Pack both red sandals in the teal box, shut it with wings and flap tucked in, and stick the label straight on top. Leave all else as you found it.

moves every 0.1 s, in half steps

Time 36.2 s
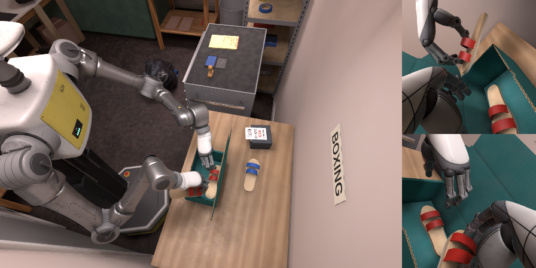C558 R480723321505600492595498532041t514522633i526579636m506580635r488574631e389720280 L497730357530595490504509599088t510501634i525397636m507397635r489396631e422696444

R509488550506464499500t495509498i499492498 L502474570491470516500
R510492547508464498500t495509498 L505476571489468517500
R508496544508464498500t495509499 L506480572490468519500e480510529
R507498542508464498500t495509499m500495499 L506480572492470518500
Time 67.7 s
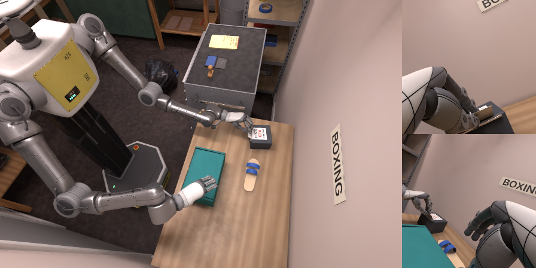C558 R491722320542582539577445531054t513516634i524586635m506586635r489587631e364697301 L551746402563569465428569506000t517459635i525444636m507444636r489444632e421703438

L502490501t501486494i498510496m499507496r500504498
L503480502t502484494m499506497
L503472502t501484495m500505498
L505464503t501485495
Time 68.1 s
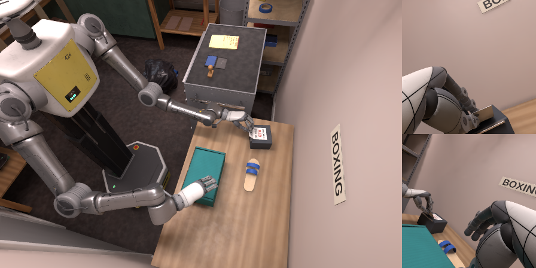C558 R491722320542582539577445531054t513516634i524586635m506586635r489587631e364697301 L553742401563569465427569506000t517458634i525446635m506445635r489448630e421702438

L506460502t501485495
L509450501t501486495
L509442501t501486495
L502434504t501486495e504496498
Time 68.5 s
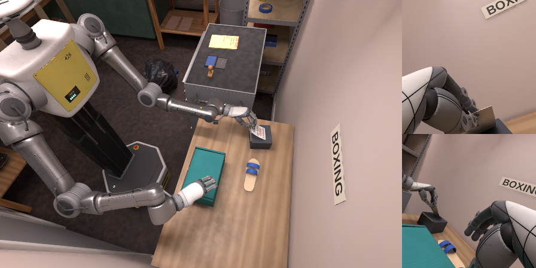C558 R491722320542582539577445531054t513516634i524586635m506586635r489587631e364697301 L555732401563569465427569506000t517458634i525446635m507445636r489448630e421702436

L495432504t501486495e498504506
L492444504t501486495e500506510
L490456503t501486495e501504508
L492478504t501486495e504500505
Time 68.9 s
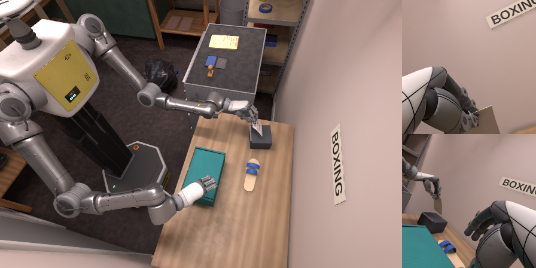C558 R491722320542582539577445531054t513516634i524586635m506586635r489587631e364697301 L554720401563570465427568506000t517458634i525446635m507445636r489448630e419704438

L498492503t501486495e506496502
Lt501486495
Lt501486495
L494496501t501486495
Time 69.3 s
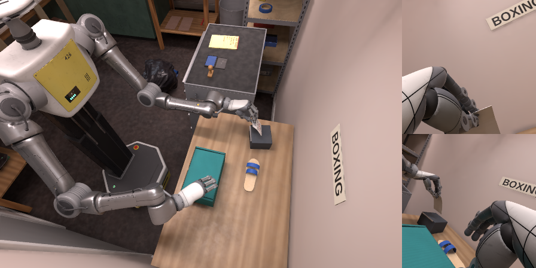C558 R491722320542582539577445531054t513516634i524586635m506586635r489587631e364697301 L554720401563569465427569506000t517458634i525446635m507445636r489448630e419704438

L481494489500502503500t501486495
L464490474501506506500t500486495e487512508
L444486455500508507500t500486495e479520519
L430486440500510510500t500486495e477524525
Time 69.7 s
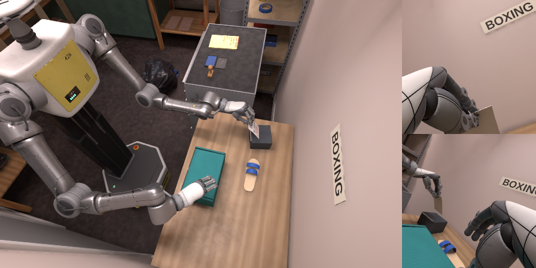C558 R491722320542582539577445531054t513516634i524586635m506586635r489587631e364696301 L546718395559572463425566509000t517458634i525446635m507445636r489448630e415707440

L424486431500510510500t500486495e481520523
L426490428500510510500t500486495e488516523
L427490426500510507500t500486495e495512524
L427490426500510507500t500486495e501508523
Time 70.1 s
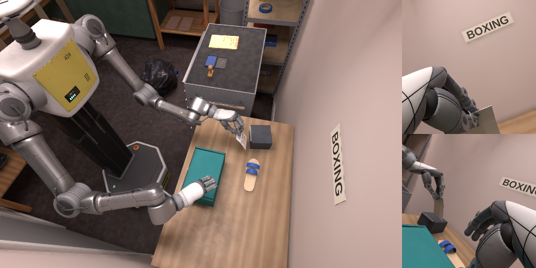C558 R491722320542582539577445531054t513516634i524586635m506586635r489587631e364697301 L530716379552576460422561514000t517458634i525446635m507445636r489448630e410712445

L425492427500508507500t500486495e505504521
L425490429500508507500t500486495e510500520
L422490430500508507500t500486495e516496516
L421490431501506506500t500486495e520492514
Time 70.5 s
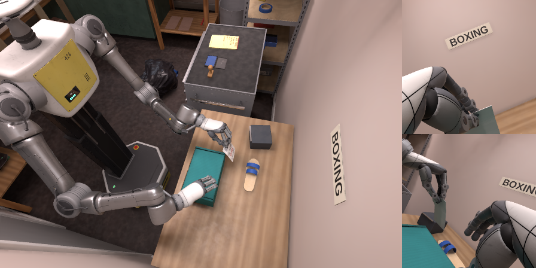C558 R491722320542582539577445531054t513516634i524586635m506586635r489587631e364696301 L513714363546578458420557518000t517458634i525446635m507445636r489448630e410713449

L421488431499506504500t500486495e525488510
L423490433499506504500t500486495e529486504
L424494434t500486495e533482499
L431498441t500486495e535478496
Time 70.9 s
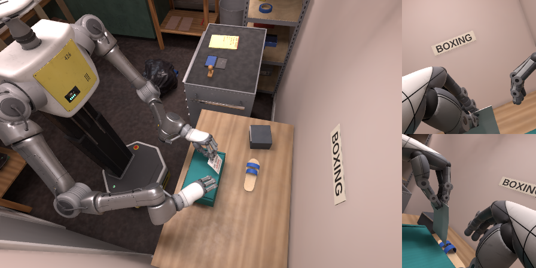C558 R491722320542582539577445531054t513516634i524586635m506586635r489587631e364697301 L498713350543579457419555520000t517458634i525446635m507445636r489448630e415711450

L449518461500502503500t500486495e528482503
L467536484t500486495e516492509
L474546501499502502500t500486495e496504512
L470548511t500486495e481514513
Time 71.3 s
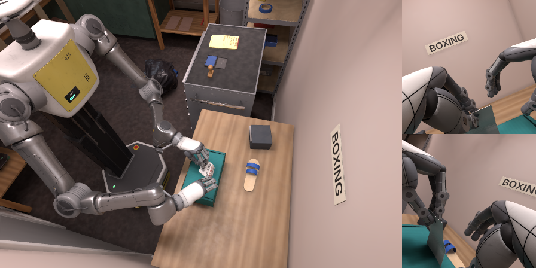C558 R491722320542582539577445531054t513516634i524586635m506586635r489587631e364696301 L488718342542580457419554521000t517459635i525446635m507445636r489448630e417710452

L467550511t501486495i498508497e475518511
L470546511t501486495m499506497
L476544510t501486495
L483540507t501486495
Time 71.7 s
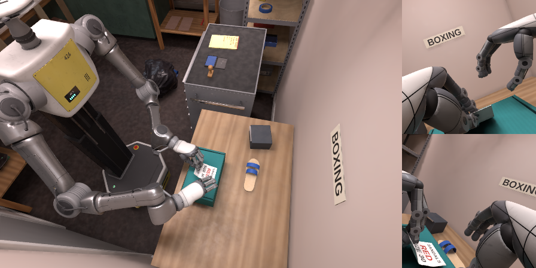C558 R491722320542582539577445531054t513516634i524586635m506586635r489587631e364696301 L482729344542580456418554521000t517458634i525446635m506445636r489448630e411714455

L489530505t501486495
L495518504t501486495
L498508503t501486495
L498502503t501486495
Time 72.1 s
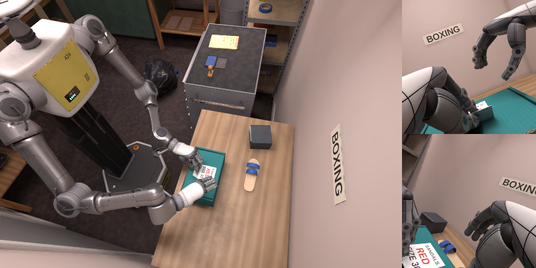C558 R491722320542582539577445531054t513516634i524586635m506586635r489587631e364696301 L480735345542580456419554521000t517458634i525446635m506445636r489447630e409715455

Lt501486495
Lt501486495
R501500506 Lt500489496i498507497m500504498
R503506524 L499504504t500496499i499502499m500502499
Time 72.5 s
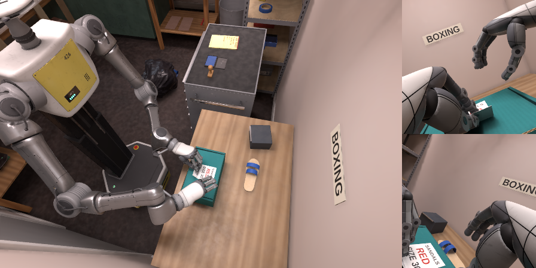C558 R491722320542582539577445531054t513516634i524586635m506586635r489587631e364696302 L480735345542580456419554521000t517458634i525446635m506445636r489447630e409715455

R506516546 L499506504t500501500i500499500m500499500r500499500
R511530571500498500500
R513542585 L500504503t500501500i500499500m500499500r500499500
R510544569 Lt500501500i500499500m500499500r500499500
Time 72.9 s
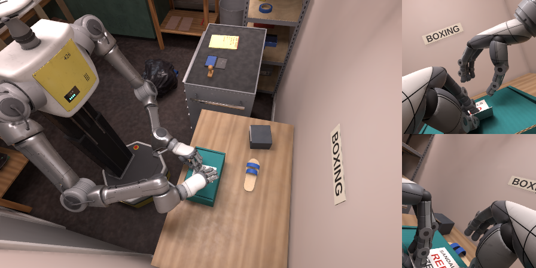C558 R493728331542582540577445532054t513516634i524586635m506586635r489587631e366701308 L480736345542580456419554521000t517459635i525445635m506444636r489446631e409715455

R504538540 Lt499503500i500497500m500497500r500497500
R498526516 Lt499507500i500491500m500492500r500491500
R497512508 Lt498512499i500488500m500489500r500485500
L500494503t498515499i500486500m500488500r500486500
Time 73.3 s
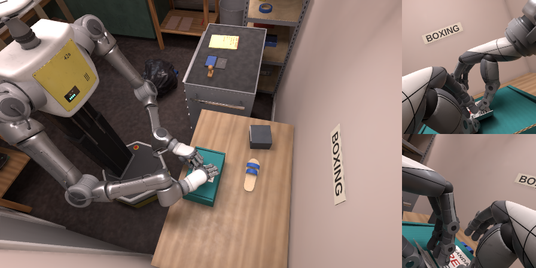C558 R494734338542582540577445532050t514520633i524586635m506586635r489587631e367703312 L480736345541580457418554521012t516465634i525438635m506437636r489437630e409715455

R499508504500498500500t499494501 L500488503t497517498i500488500m500488500r500489501
Rt499493501 L498484503t497519498i500488500m500489500r500489501
Rt498491501 L495484504t497521498i500489500m500489500r500489501
Rt498489501 L495484504t497521498i500489500m500489500r500488500
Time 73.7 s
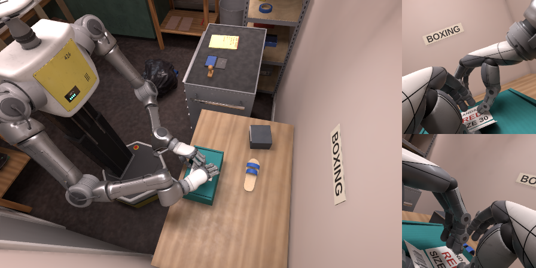C558 R494734339541582540577445532048t514522633i524586635m506586635r489587631e367703312 L481735345542580456419554521040t514480633i525424635m506424636r489424631e409715455

Rt498487501 L493486503t497519498i500491500m500491500r500491500
Rt498486501 L492488504t498513499
Rt497485501 L489492505e507498505
Rt497485501 L492494504t499505499
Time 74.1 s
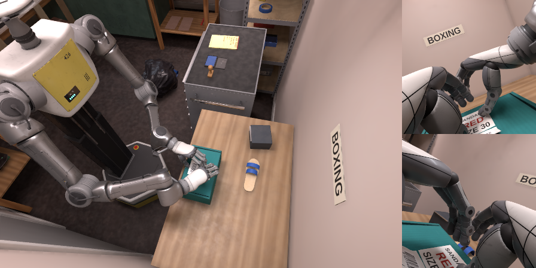C558 R494734339542582540577445532049t514521633i524586635m506586635r489587631e367703312 L480733345542580456419554521063t512493632i525414635m506414636r489413631e410715455

Rt497484501 L493494503t500503499
Rt497483501 L493494503t500501499
Lt500500499
Rt497482500 Lt501493502
